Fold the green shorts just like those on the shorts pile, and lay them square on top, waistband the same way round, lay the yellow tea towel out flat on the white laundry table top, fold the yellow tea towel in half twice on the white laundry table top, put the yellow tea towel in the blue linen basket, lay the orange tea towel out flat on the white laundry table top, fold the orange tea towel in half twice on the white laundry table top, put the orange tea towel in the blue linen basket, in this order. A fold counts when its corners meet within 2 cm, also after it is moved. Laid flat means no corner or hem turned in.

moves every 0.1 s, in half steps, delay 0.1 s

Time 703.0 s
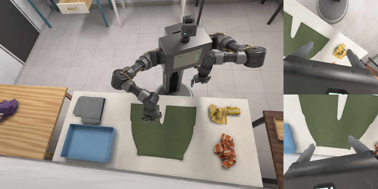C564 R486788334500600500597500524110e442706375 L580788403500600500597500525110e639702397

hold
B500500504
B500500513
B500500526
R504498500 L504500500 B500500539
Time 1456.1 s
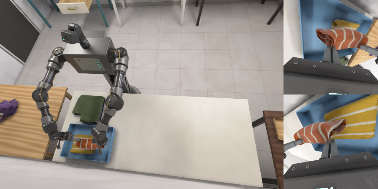C564 R327828304546588495412547510004e286744370 L370828299454589506412454510004e419749355

R497516488500502504500 L501518486497500494500
R497522494500502504500 L499522492
R498524498501500506500 L502522498499500494500
R498520504 L503520506
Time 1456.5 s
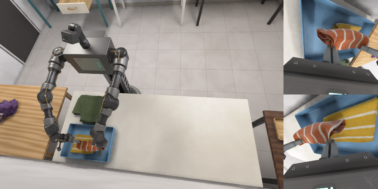C564 R327832302544589494411545510004e291748370 L370832297456590505411456510004e412753357

R499518514500500504500 L505518514500498496500
R500516520500500504500 L504516520
R500512522500500504500 L504512522500500496500
R500510522500500504500 L504512524
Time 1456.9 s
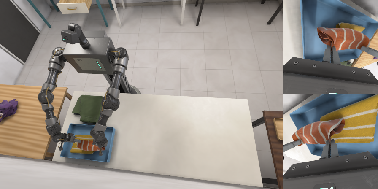C564 R327836304542590495410543510004e288749370 L370836299458591505410458510004e417754356

R500510524 L506510523500500496500
R500510524500500504500 L506510521500500496500
R502510522 L504510522500500496500
R500512522500500504500 L504512522500500496500
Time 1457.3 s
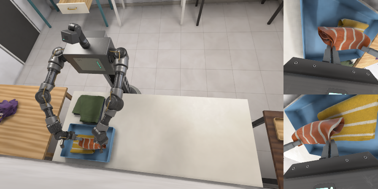C564 R328838309541591495409541510004e284748371 L371838304460591505409460510004e424754355

R500514522 L504512522
R500514522500500504500 L504512522500500496500
R500514522 L506512521
R502512522500502504500 L506512521500500496500
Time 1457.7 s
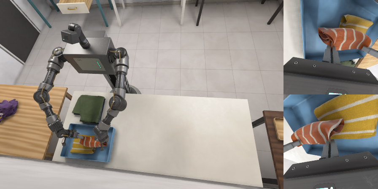C564 R328841313539592495409540510004e281748371 L371841308462592505408461511004e429755355

R502512522 L504512520
R500510518500500504500 L504508518
R499508514 L503506514500500496500
Re500492500
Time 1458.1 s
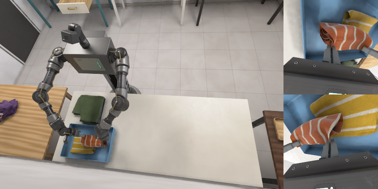C564 R329844317538592495408538511004e279749372 L371844312462593505408462511004e433757355

Le500506502
L502500502
R498500502
hold
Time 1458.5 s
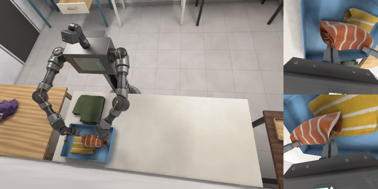C564 R329844317538592495408538511004e279748372 L371844313463593505408463511004e433758356

hold
R498500504 L502498504
R499500510500500502500 L505500508
R500502516 L505500514
R500502520500500504500 L506502520
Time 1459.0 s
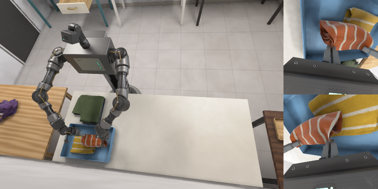C564 R329844318538593495408538510004e278748372 L372844314463593505408463511004e435758356

R500504522 L504504522500498498500
R502506524 L506504521
R502508524502500504500 L506506521
R500508522 L504508522
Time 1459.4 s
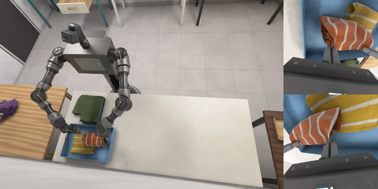C564 R330846323536593495408537510004e276748373 L372845318464593504408463510004e439759356

R500508522 L504508520498500496500
R500510522 L504508520
R500512522500500504500 L504510520
R500514520 L504512518500500498500
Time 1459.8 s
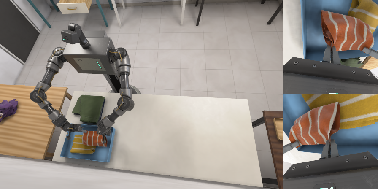C564 R330848327535593496407536511004e274749373 L373848322465593504407464511004e442761357

R500514518 L504514516
R500516516 L504516516500500496500
R499518514500500504500 L503518514
R499520512 L503518512
